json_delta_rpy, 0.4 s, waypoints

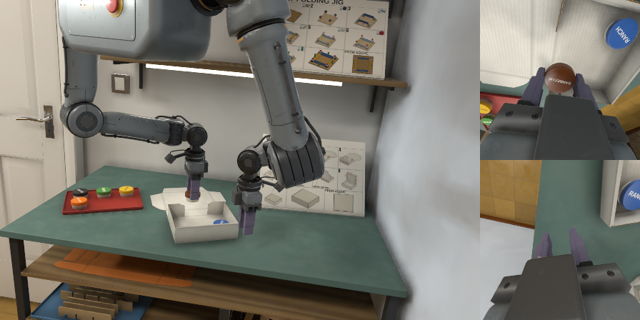R 293 -126 95, 0 0 -100, 58 82 0, 34. L 352 150 100, 0 0 -100, -56 -83 0, 51. Base. Camera -521 -678 603, 77 56 -30, 61 -79 8

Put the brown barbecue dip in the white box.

{"right": {"position": {"x": 0.0, "y": -0.1, "z": 0.0}}, "left": {"position": {"x": 44.3, "y": -77.4, "z": 0.2}, "rotation": {"roll": -0.2, "pitch": -0.1, "yaw": 0.0}, "grip": 0.52}, "base": {"forward": 0.2, "left": 0.0, "turn_left": 0.0}}
